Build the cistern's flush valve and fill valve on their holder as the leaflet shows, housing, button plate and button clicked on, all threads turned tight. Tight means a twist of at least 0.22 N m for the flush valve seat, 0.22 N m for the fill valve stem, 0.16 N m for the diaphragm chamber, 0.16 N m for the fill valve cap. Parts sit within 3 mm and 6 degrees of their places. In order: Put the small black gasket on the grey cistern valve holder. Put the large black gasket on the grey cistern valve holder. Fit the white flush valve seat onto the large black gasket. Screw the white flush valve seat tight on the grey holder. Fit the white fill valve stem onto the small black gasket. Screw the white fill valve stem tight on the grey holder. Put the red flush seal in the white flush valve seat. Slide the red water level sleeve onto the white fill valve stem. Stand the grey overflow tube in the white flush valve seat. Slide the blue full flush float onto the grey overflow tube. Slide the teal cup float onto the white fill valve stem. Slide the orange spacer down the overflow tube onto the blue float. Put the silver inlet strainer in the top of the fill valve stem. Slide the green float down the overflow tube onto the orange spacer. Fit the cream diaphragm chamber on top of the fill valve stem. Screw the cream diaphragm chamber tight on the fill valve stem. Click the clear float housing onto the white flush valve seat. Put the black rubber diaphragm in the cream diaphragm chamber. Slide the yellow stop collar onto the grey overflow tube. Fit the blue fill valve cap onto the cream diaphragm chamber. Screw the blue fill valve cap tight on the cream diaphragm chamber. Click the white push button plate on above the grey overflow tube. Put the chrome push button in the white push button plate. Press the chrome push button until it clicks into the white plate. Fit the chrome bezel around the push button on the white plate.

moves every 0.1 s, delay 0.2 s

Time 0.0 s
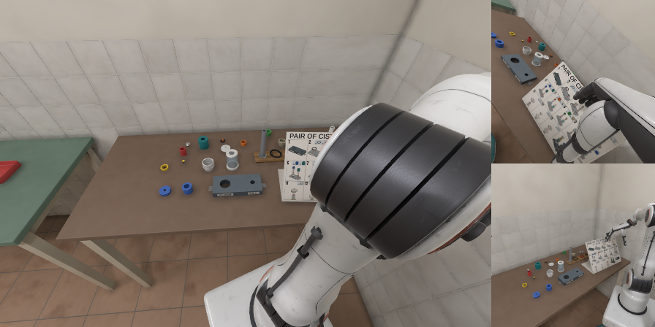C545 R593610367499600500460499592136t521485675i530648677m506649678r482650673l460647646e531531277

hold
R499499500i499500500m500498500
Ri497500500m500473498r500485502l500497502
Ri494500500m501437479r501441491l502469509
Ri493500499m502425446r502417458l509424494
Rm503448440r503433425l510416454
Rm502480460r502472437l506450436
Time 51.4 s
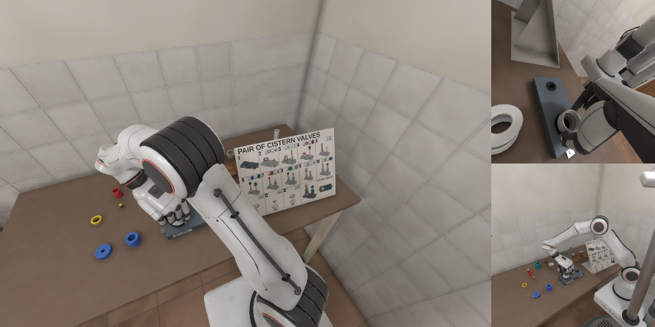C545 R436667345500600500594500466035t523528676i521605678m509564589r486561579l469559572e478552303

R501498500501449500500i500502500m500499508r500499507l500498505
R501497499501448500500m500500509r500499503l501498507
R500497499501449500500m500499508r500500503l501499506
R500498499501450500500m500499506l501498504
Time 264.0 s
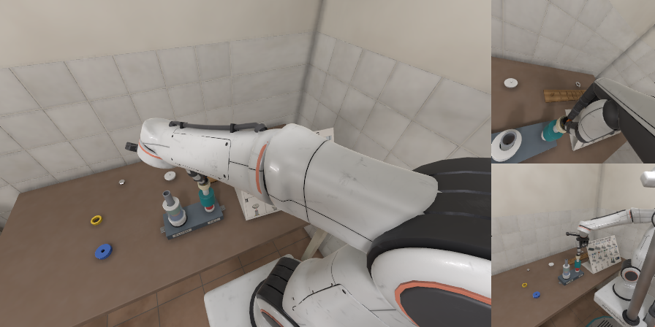C545 R466625358498600501530500595000t521553676i523579678m509563595r486559584l469558576e538533262

R499504501
R500505500
R500504500
R501502500
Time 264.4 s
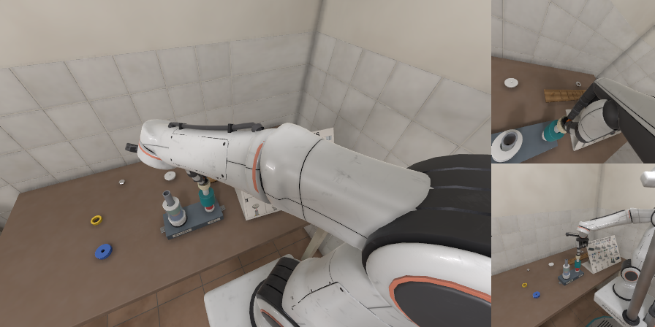C545 R465627358498600500530500595000t521553676i523579678m509563595r486559584l469558576e538532263

hold
hold
hold
hold
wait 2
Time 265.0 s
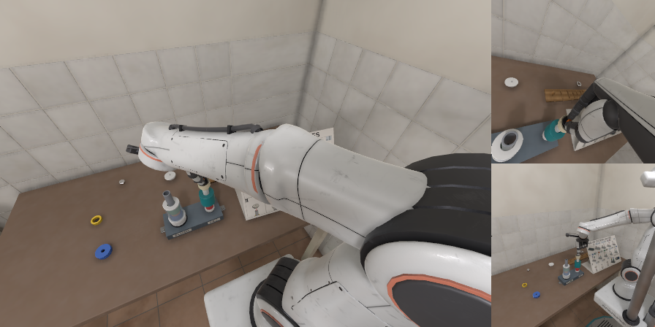C545 R465628358498600501530500595000t521553676i523579678m509563595r486559584l469558576e537532263

hold
Rt501503499i501496499
Rt500501500i500499500
Rt500499500i500501500
Rt500498500i500502500
Rt500498500i500503500
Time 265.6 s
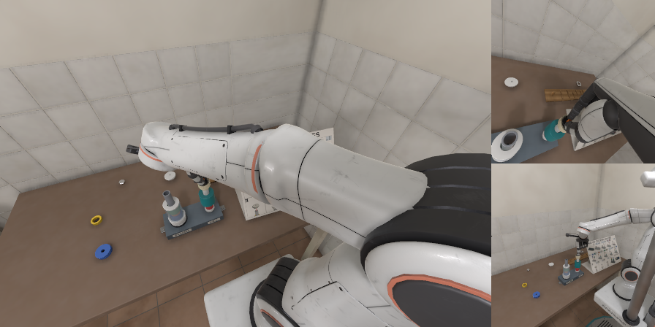C545 R465628358498600501530500595000t521553676i523579678m509563595r486559584l469558576e537532263

Rt500497500i499503500
Rt500494500i499508500m500500502r500499502l500499502
Rt500493500i498509500m500498505r500497504
Rt500496500i498509500m500499507r500497505l500500504
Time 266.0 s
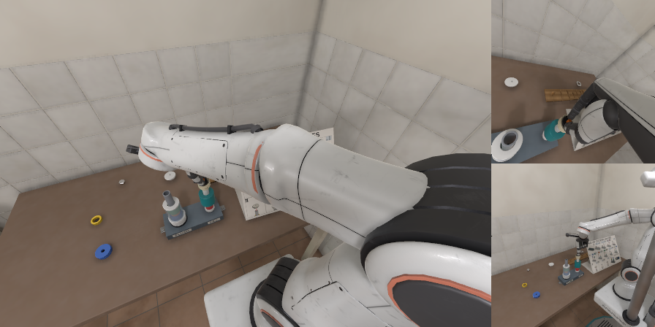C545 R465628358498600501530500595000t521551676i523580678m509563595r486559584l469558576e537532263

R501495501t500499500i499503500m500500507r500498504l500500504
R501486501t500501500i500499500m500500503r500500503l500500502
R500480500500493500500m499500503r500500503l500500502
R500481500500478500500l501500502
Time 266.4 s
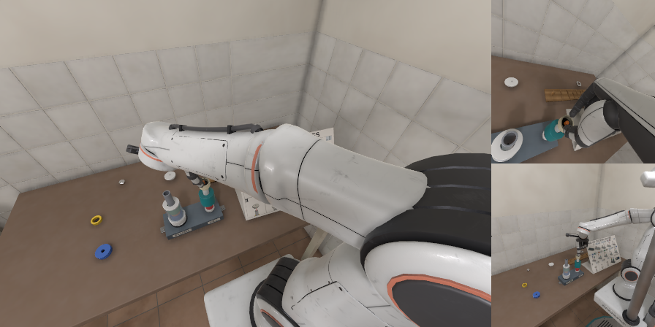C545 R465627358498600501530500595010t521545676i522590678m509562602r486556589l469557580e538532263

R501485500500470500500r500501502
R502487500500473500500r500501502l501499501
R502491501501482500500l500499501
R501496501501492501500l500499501
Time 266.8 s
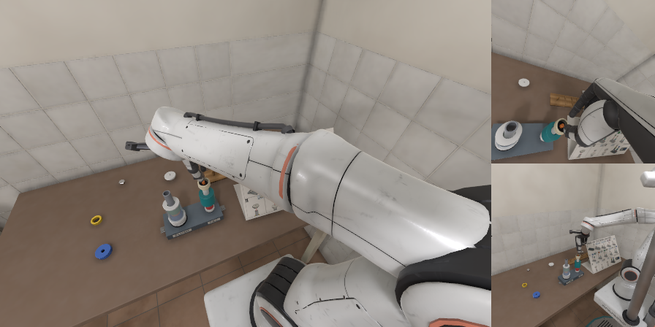C545 R465620358499600500504500600008t521546676i522588678m509562605r486556592l469557583e543534256

R501499500500498501500
Ri501500500l501499501
Rm499500501
Rt500499501i500502501
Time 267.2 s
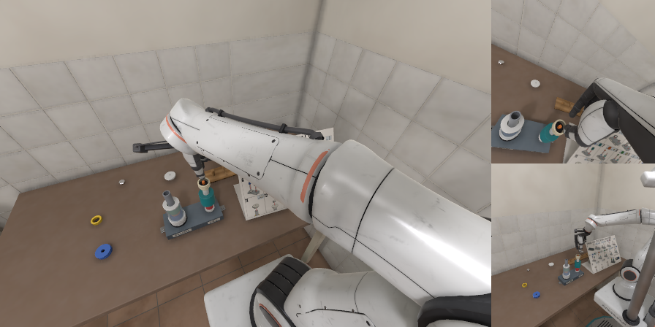C545 R465617359499600500487500599008t521546676i522588678m509562605r486557594l469556584e544536252

Rt500488503i499516504
Rt500467503i498535503
Rt501451500i500550498
Rt501458497i501539495
